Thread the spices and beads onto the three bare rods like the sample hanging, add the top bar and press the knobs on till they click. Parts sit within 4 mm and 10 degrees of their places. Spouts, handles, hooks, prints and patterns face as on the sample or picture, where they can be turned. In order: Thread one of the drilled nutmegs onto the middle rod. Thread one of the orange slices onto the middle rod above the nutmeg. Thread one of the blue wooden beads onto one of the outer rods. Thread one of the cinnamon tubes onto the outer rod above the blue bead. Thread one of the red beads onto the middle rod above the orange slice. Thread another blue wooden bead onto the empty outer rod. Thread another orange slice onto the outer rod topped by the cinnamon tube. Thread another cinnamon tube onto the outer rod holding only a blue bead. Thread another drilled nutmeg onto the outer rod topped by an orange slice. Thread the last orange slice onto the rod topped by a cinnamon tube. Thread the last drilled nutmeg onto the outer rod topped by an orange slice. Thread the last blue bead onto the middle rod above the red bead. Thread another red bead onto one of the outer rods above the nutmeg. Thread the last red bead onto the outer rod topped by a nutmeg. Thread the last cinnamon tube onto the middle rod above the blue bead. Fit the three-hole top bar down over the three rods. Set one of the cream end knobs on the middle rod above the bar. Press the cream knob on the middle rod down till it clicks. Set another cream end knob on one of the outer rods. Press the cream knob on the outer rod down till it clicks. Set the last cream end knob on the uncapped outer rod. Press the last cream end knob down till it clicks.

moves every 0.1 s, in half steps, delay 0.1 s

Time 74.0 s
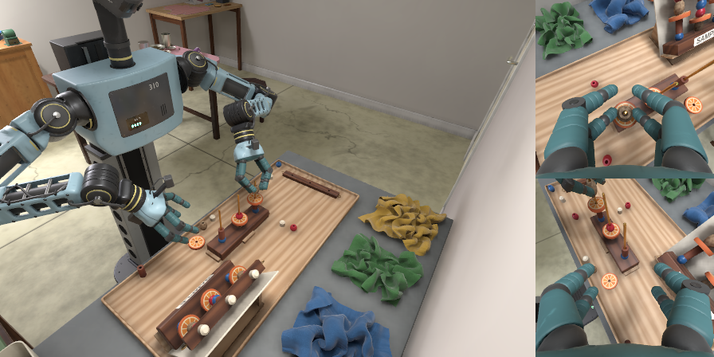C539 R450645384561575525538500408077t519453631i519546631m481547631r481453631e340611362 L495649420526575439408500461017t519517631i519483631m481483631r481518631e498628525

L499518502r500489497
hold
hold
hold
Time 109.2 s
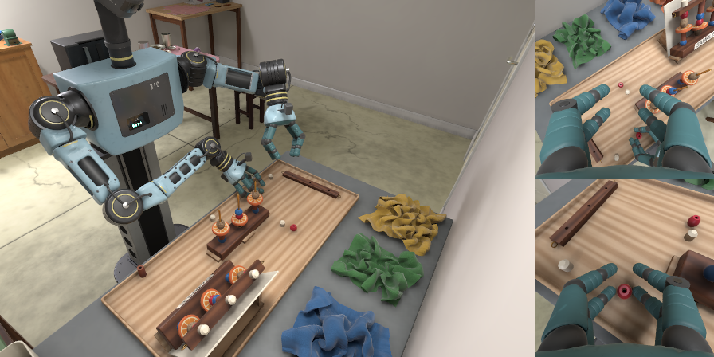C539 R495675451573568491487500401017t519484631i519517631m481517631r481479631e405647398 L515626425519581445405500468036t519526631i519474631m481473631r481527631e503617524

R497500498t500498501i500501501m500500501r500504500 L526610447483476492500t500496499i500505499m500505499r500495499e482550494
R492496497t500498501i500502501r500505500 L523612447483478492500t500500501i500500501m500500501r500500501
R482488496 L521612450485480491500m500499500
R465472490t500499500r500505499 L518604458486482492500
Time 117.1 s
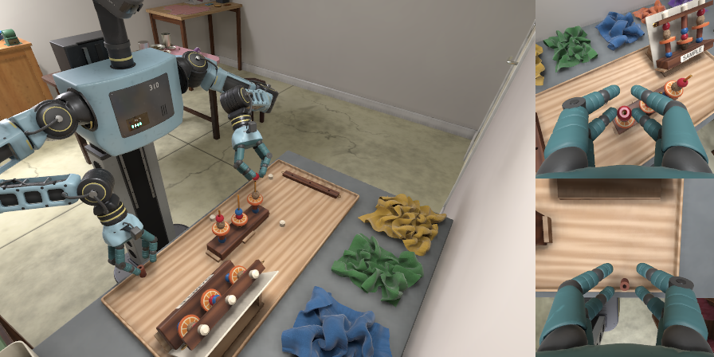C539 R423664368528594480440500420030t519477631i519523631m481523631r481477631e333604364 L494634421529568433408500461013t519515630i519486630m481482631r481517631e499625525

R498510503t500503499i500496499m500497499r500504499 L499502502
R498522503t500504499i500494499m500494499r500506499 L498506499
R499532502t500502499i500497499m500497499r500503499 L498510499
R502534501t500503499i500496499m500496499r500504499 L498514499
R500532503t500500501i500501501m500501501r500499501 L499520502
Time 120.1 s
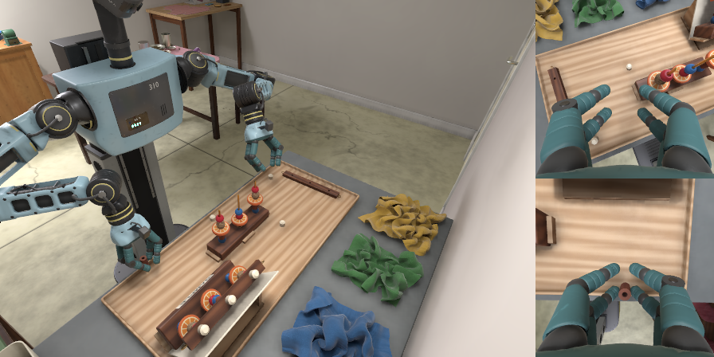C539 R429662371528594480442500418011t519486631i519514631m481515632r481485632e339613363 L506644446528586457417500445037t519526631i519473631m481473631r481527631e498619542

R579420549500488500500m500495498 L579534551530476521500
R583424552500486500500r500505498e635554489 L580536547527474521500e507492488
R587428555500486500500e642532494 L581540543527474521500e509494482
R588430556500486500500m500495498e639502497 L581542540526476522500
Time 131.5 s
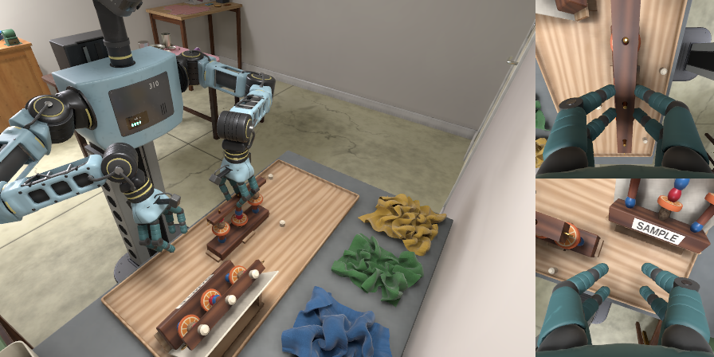C539 R444646372533594490470501405038t519474631i519527631m481527631r481473631e353608358 L482644407500600501421500561022t519519631i519481631m481481631r481520631e495599482

Rt500502500i500498500m500497500r500502500 Lt500505500i500495500m500495500r500505500
Rt500505499i500492498m500492498r500508498 Lt500512500i500488500m500488500r500511500
Rt500502499i500497499m500496499r500504499 Lt500510500i500490500
Rt500506499i500491498m500491498r500509498 Lt500506500m500492500r500507500
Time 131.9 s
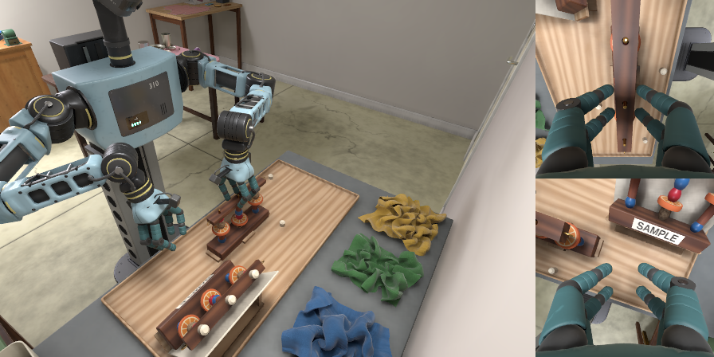C539 R444646372533594490470501405029t519477631i519523631m481522631r481477631e353608358 L482644407500600501421500561037t519527631i519474631m481474631r481526631e495599482

Rt500499501i500501501m500501501r500499501 Lt500502500m500497500
hold
R498498506m500504501
R491496511t500499500
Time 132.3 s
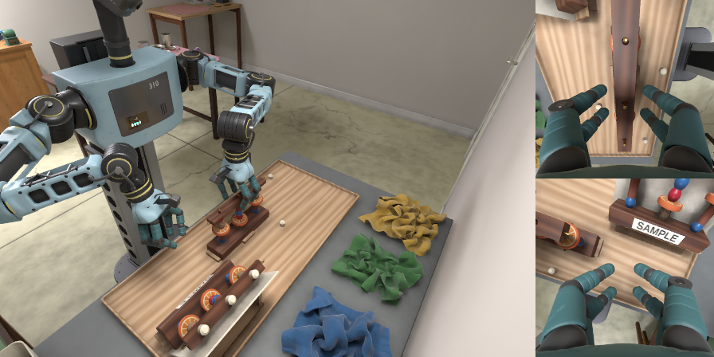C539 R444646372533594490470501405027t519478631i519521631m481521631r481479631e353608358 L482644407500600501421500561046t519531631i519469631m481469631r481531631e495599482

R484492521498498499500
R487492543497496498500 L499496504
R497492566498492496500 L499492504
R518496590498488493500 L500482503
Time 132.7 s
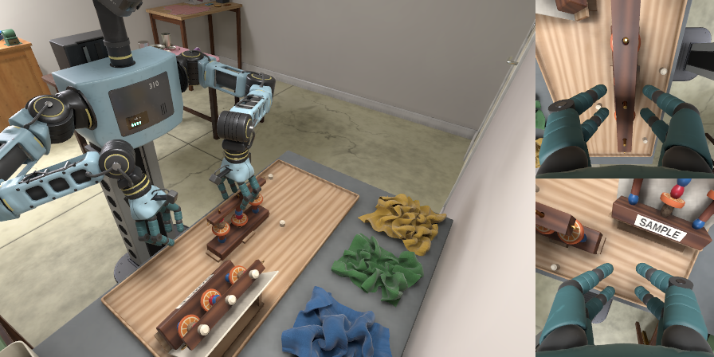C539 R442645377534594490472500404029t519478631i519523631m481522631r481478631e353608358 L482644407500600501421500561046t519531631i519469631m481469631r481531631e496599482

R539502603497486490500 L504472505
R554506610499484489500 L512456517
R561508611499484489500 L527442534
R565510612499484489500e611536518 L548436555
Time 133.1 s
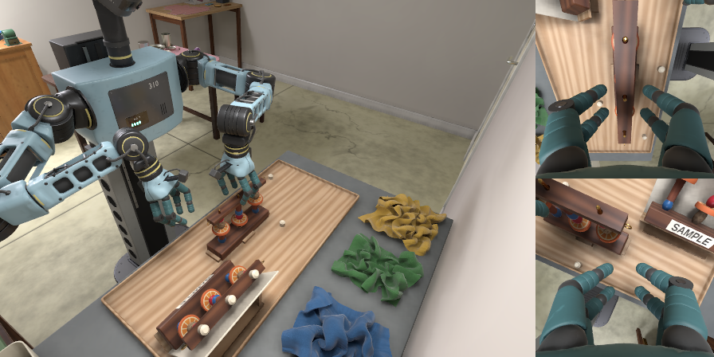C539 R449646395540591492480500402029t519478631i519523631m481522631r481478631e369616358 L484638409500600501421500561046t519531631i519469631m481469631r481531631e497596484

R568512611499484489500e612532526 L565438573e533464569
R571514608500484487500e605528534 L575446586e535460583
R570514605500484487500 L578454591e530468589
R573516602500484487500 L580462593e523470591
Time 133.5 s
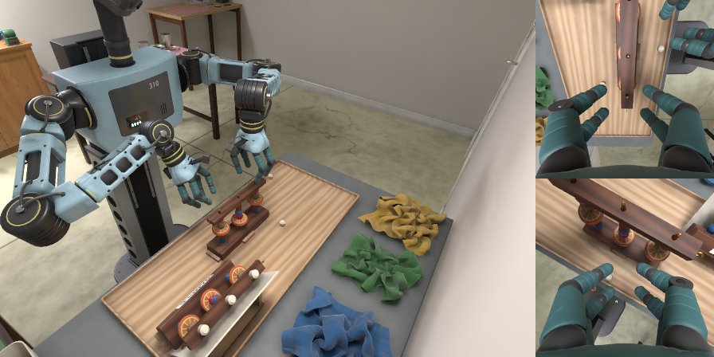C539 R462648415547588495490500400029t519478631i519523631m481522631r481478631e389621364 L495628422500600500421500561046t519531631i519469631m481469631r481531631e503590498

R574516601500484487500 L583466592e517474589
R574518601500484487500 L584468593e511478587
R574518598500484487500 L582472594
R575520596501484488500 L575476586
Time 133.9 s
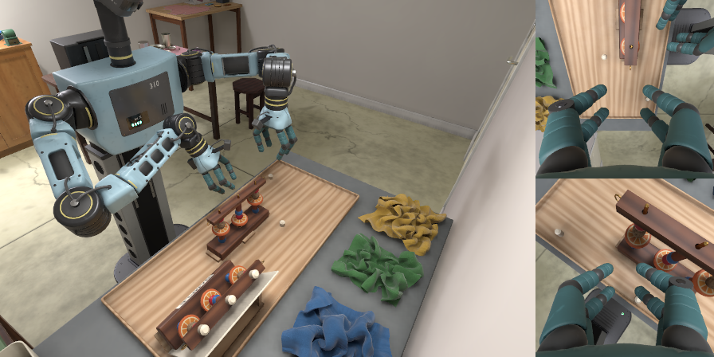C539 R476651434553585500500500400029t519478631i519523631m481522631r481478631e405624375 L511621439500600500421500561046t519531631i519469631m481469631r481531631e505586515

R576520595501484488500e564510568 L566480574500500500500
R576522595501484488500e560504569 L550486556
R576524595503484487500e553504572 L534490541
R576526592503484487500e546506574 L519494525
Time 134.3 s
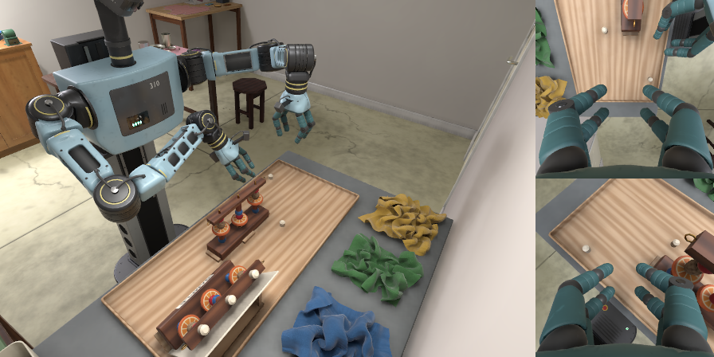C539 R490655452558581505510499400029t519478631i519523631m481522631r481478631e417625389 L522618452499600499421500561046t519531631i519469631m481469631r481531631e505586524

R575528589503486487500e542504576 L509496512
R570528580503486487500e535502573 L502498504
R560530569503488490500e527502566
R545528553503490492500
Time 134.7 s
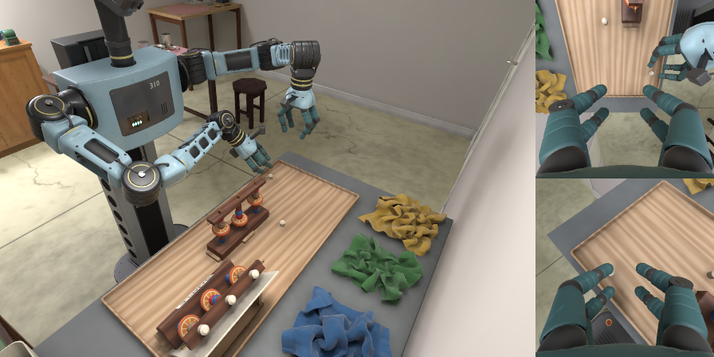C539 R504660469563577511519499402029t519478631i519523631m481522631r481478631e424626403 L525618455500600500421500561046t519531631i519469631m481469631r481531631e505586525

R530524533502494494500
R516516515
R506512505
hold
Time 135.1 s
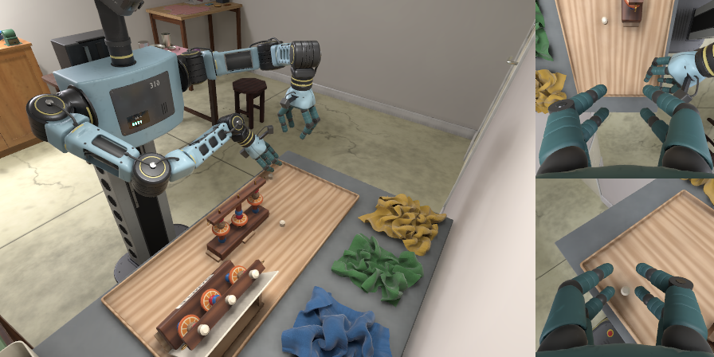C539 R509664475564575514522500402029t519478631i519523631m481522631r481478631e425627408 L525618455500600500421500561046t519531631i519469631m481469631r481531631e505586525

hold
hold
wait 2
R497498498 L496498499
R496498495 L494498498
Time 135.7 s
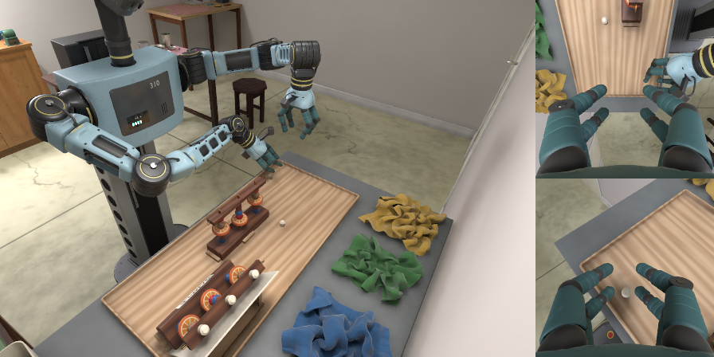C539 R509665475565575514522500402029t519478631i519523631m481522631r481478631e425627408 L525618455500600500421500561046t519531631i519469631m481469631r481531631e505586525

hold
hold
L497498498
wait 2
R496510499t500502499i500497499m500497499r500503499
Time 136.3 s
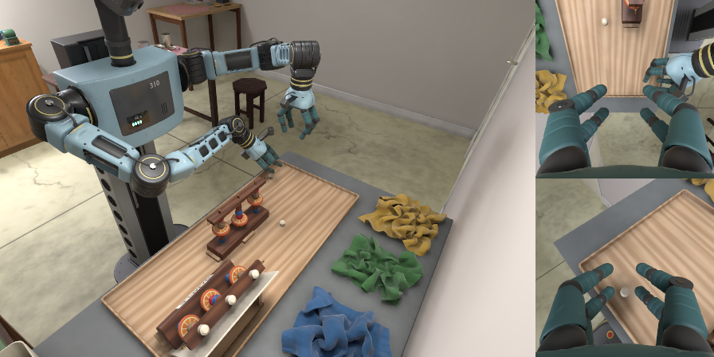C539 R509665475565575514522500402029t519478631i519523631m481522631r481478631e425627408 L524618454500600500421500561046t519531631i519469631m481469631r481531631e505586524

R496522499t500506499i500491498m500492498r500509498
R498532499t500502499i500496499m500497499r500504499
R498536499t500505499i500491498m500492498r500509498
R497532500t500498501i500503501m500503501r500497501
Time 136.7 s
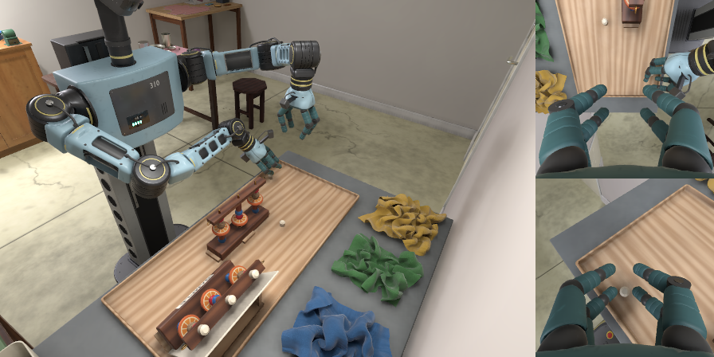C539 R509669475565575514522500402020t519481630i519517630m481518630r481483630e424629408 L524618454500600500421500561046t519531631i519469631m481469631r481531631e505586524

R497526500r500496501
R497518500
R497510500
hold
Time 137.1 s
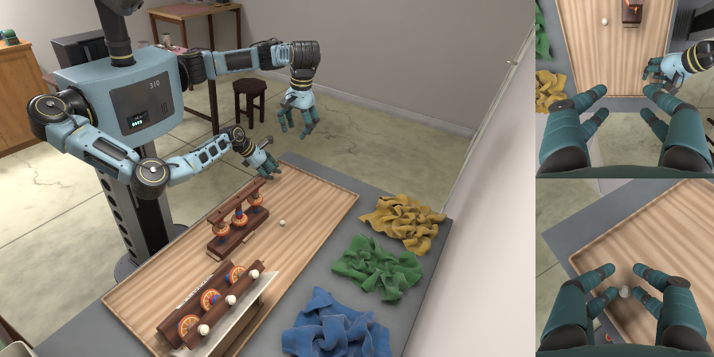C539 R509674475565575514522500402024t519480631i519519631m481520631r481480631e423631409 L524618454500600500421500561046t519531631i519469631m481469631r481531631e505586524

hold
hold
Rt500506500i500495500m500496500r500504500 L495496494499500502500t500495500i500505500m500505500r500495500
L491496485494500505500
Rr500504500 L487508467487500510500m500505500
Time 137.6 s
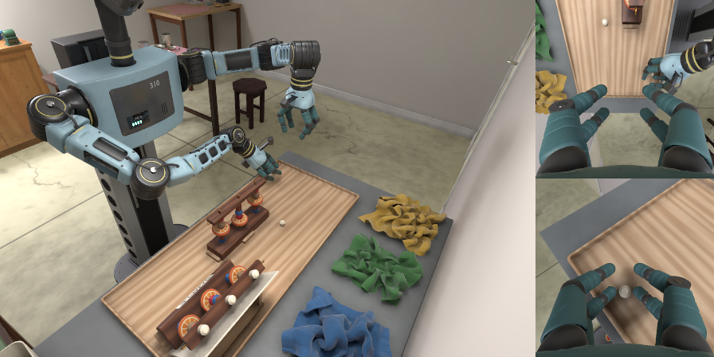C539 R509675475565575514522500402018t519483631i519517631m481518631r481482631e423631409 L524617453499600498421500561040t519528631i519471631m481472631r481528631e505586524

R498500499i500497500m500496500r500504500 L482526451481500515500t500495500i500505500m500505500r500495500
Rt500504499i500495499m500496499r500505499 L480544434472498519500t500498500i500502500m500502500r500499500
Rm500496499 L479558426469498524500t500497500i500505499m500506499r500495499
Rt500504499i500496499m500496499r500505499 L477570422465500526500i500503500m500502500r500498500
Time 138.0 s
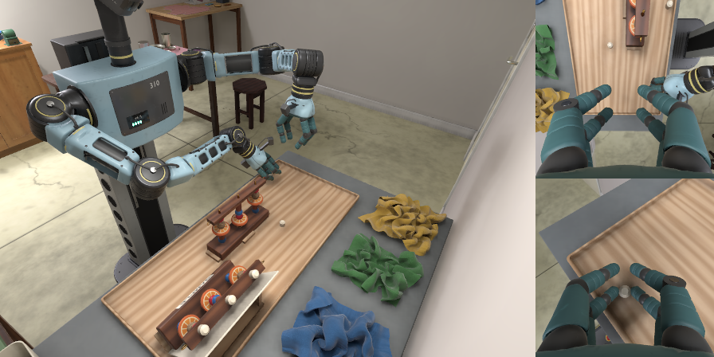C539 R510675475565575514522500402009t519488631i519513630m481516631r481484631e423631409 L521625442487598484421500561033t519524631i519475631m481476631r481525631e506591521

R496496499t500498500i500501500m500498500r500502500 L477576422465500526500t500497500i500505499m500505499r500495499
R493488499i500502501m500498501e503492492 L476582423466498524500t500501500i500499500m500500501r500501500
R490478497r500502500 L476588426466498524500t500497499i500504499m500505499r500496499
R479458491m500497500 L478594427467500523500t500500501i500499501m500499501r500501501e493560479
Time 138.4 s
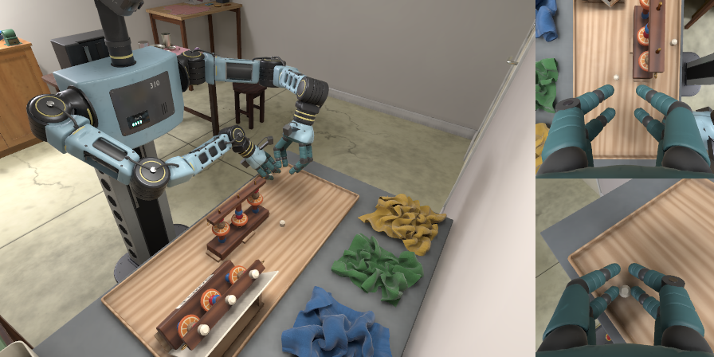C539 R509673475565575514522500402011t519486631i519513631m481516632r481484631e424630408 L517639427472589464420499561029t519523631i519478630m481479631r481522630e506601518

R468440483m500496499 L480600431468498521500m500499500
R456422468r500503499 L481600442474498518500t500501501
R450412454r500504499e486478436 L484594455479498514500m500498500
R448408437m500496499e481472427 L489576471485500509500
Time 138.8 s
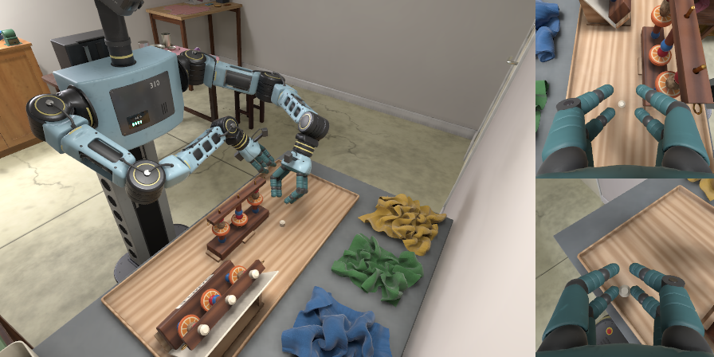C539 R502660469565575515522500402012t519486631i519514631m481515632r481484632e422627399 L514657416462578450420499560029t519522632i519477631m481478631r481523631e504612513

R452412425e473470421 L492556484491500505500
R455420414r500505499e466472423 L495532494
R458426407m500495498e458476424 L497518498
R462434399e451474424
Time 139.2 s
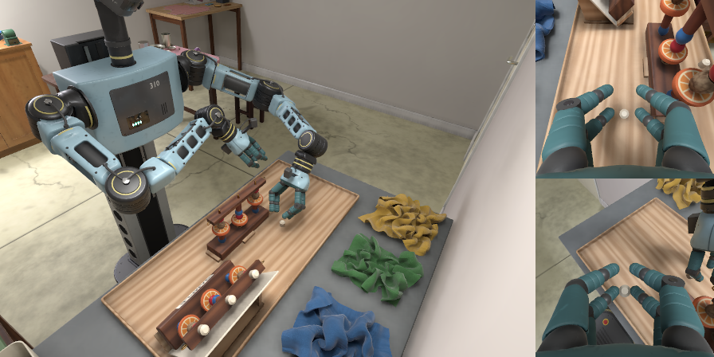C539 R494645454565575515522500403012t519486631i519514631m481515632r481485632e416622385 L513665414459575447420500561029t519522631i519477631m481477631r481523631e502617512

R465440395 L497502500
R469448390m500495498r500506498
R470454385
R472462382
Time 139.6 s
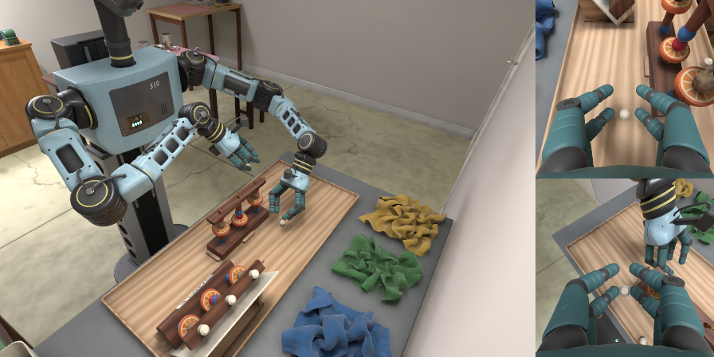C539 R488634432565575515522500402012t519486631i519514631m481515631r481485632e405618372 L513665414460575447420500560029t519522631i519477631m481477631r481523631e502617512

R475470382e424482448
R482482390m500494498r500506497e428482456
R485492402r500507497
R488504427
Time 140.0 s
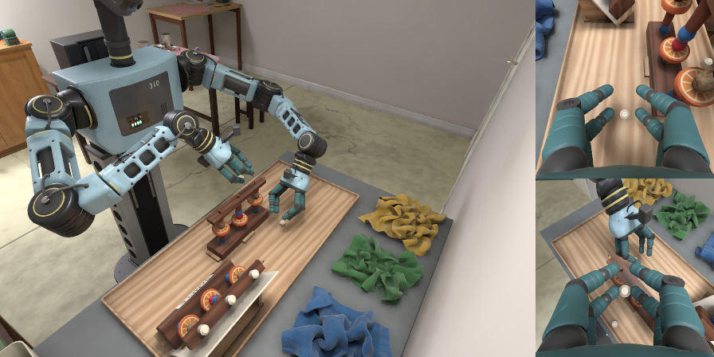C539 R485632414565575515522500403012t519486631i519514631m481515631r481485631e392615363 L513665413460575447420500560029t519522631i519477631m481477631r481523631e502617512

R492510451
R494512475
R497510490m500493497
hold
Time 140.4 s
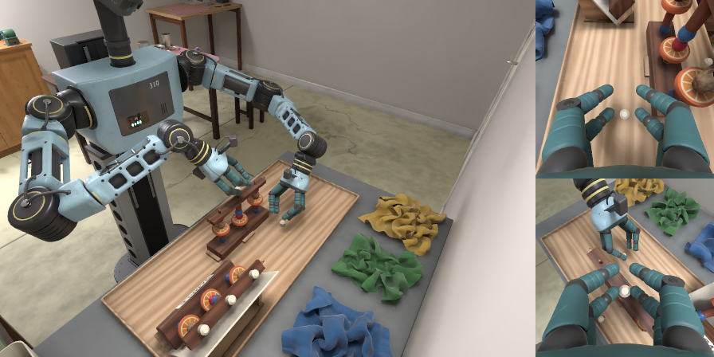C539 R484634408565575515522500402012t519486631i519514631m481515631r481485631e387616362 L513665413460575447420500560029t519522631i519477631m481477631r481523631e502617512

Rr500507497
hold
Rr500508497
hold
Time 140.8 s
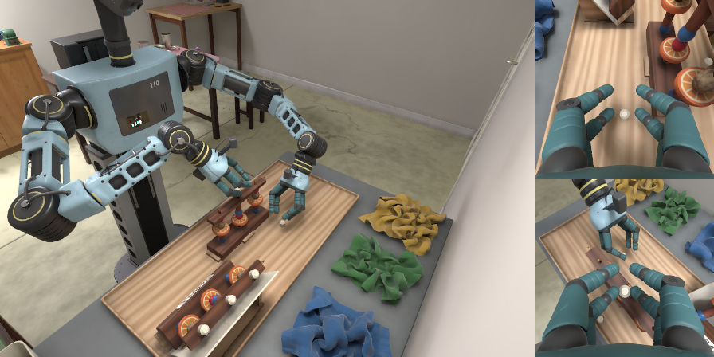C539 R485634408565575515522500402012t519486631i519514631m481515631r481485631e387616362 L513665413460575447420500560029t519522631i519477631m481477631r481523631e502617512

hold
Rm500492498
Rr500508498
R498498503 L499498502
Rr500509498
Rm500492497
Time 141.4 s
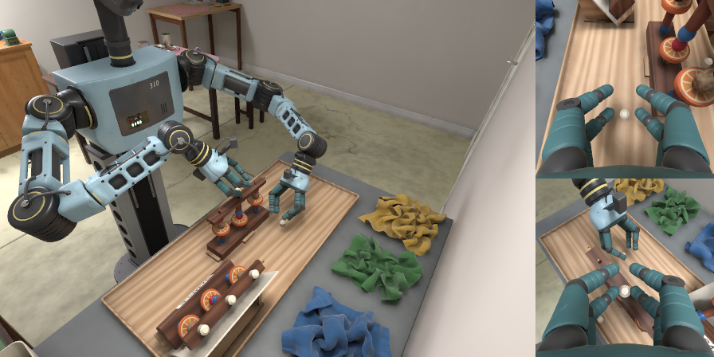C539 R485634408565575515522500402012t519486631i519514631m481515631r481485631e387616362 L513665413460575447420500560029t519522631i519477631m481477631r481523631e502617512

Rr500509497
Rm500491497 L499500502
hold
R499500502 L499504502t500497499i500504499m500504499r500496499
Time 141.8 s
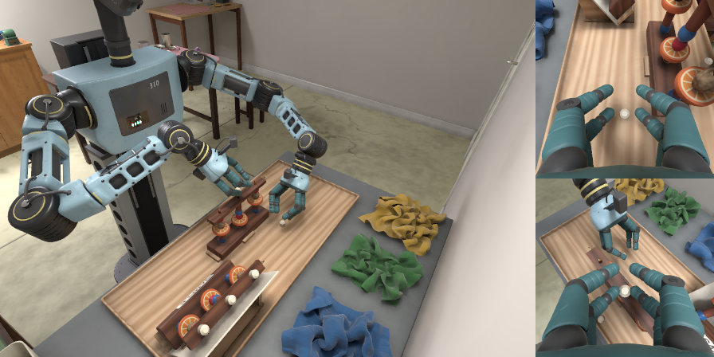C539 R485634408565575515522500402012t519486631i519514631m481515631r481485632e387616362 L513665414460575447420500560029t519522631i519477631m481477631r481523631e502617512

R497504500 L498514503t500495499i500506499m500506499r500494499
R497506500m500491496r500509496 L496526502t500497499i500503499m500503499r500496499
R497508500 L497534500t500501500i500500501m500500501r500500501
R499510502m500490496 L497534500t500502501i500498501m500498501r500502501
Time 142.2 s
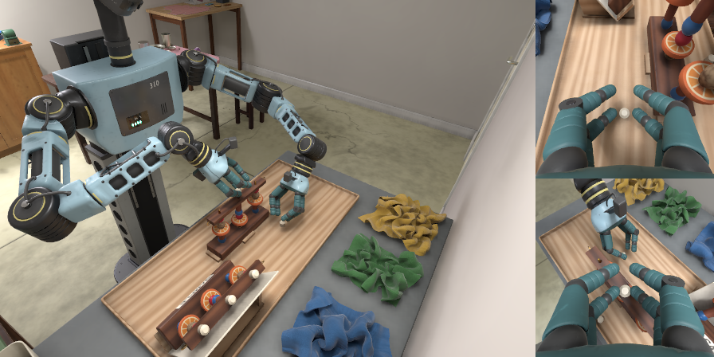C539 R484635408565575515522500402012t519486631i519514631m481515631r481485631e387617362 L513670414460575447420500560022t519519631i519481631m481481630r481519631e501619511

R499512502 L499530502
R497510500r500510496 L499522502i500499500r500501500
R497510500 L499514502
R497508500
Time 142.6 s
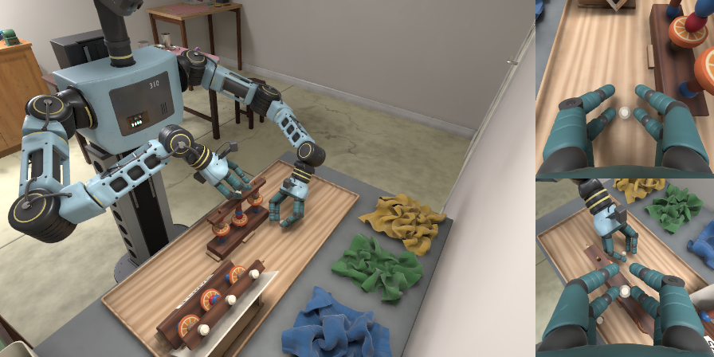C539 R484637408565575515522500402012t519486631i519514631m481515631r481485631e386618362 L513674414460575447420500560025t519521632i519479631m481480631r481521631e501621510

L497502500
hold
hold
R499500502t500494500i500507500m500496497r500503497
Rt500493500i500508500m500499497r500501497
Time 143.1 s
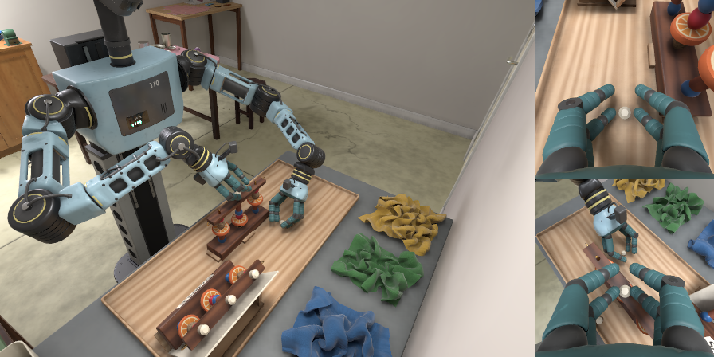C539 R484638408565575515522500402012t519486631i519514631m481515631r481486631e386618362 L513675414460575447420500560026t519521632i519479631m481480631r481521631e500621510

Rm500500498r500500498
Rm500501499r500499499
R499498502m500501499r500498499
Rm500502500r500498500
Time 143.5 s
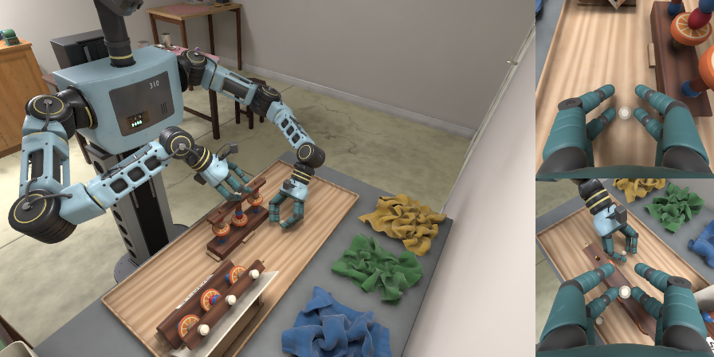C539 R485638408565575515522500402026t519479631i519521631m481516629r481484629e386618362 L513675414460575447420500560026t519521632i519479631m481480631r481521631e501621510

Rm500503501r500496501
R497498500m500504502r500496502
R497496500m500504502
R497492500
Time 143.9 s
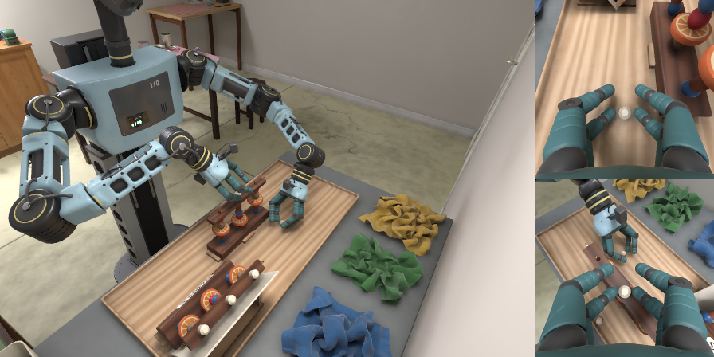C539 R485638408565575515522500402027t519479631i519522631m481519630r481480630e386618362 L513675414460575447420500560026t519521632i519479631m481480631r481521631e501621510

R499488502
R499480502
R498474499r500499500
R500476490
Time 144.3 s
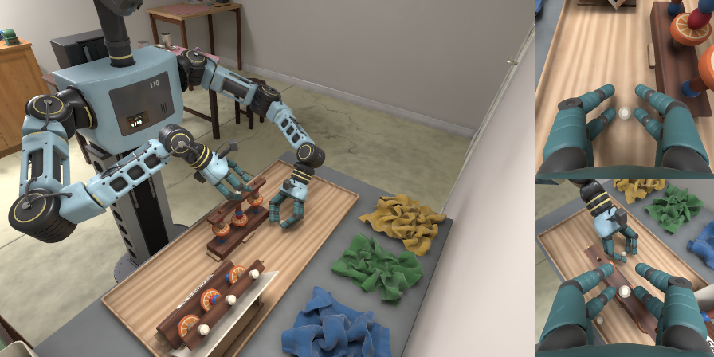C539 R485635408565575515522500402027t519479631i519522631m481521631r481479631e387617362 L513675414460575447420500560026t519521632i519479631m481480631r481521631e501621510

R502482481
R504494475
R505506474
R503516480
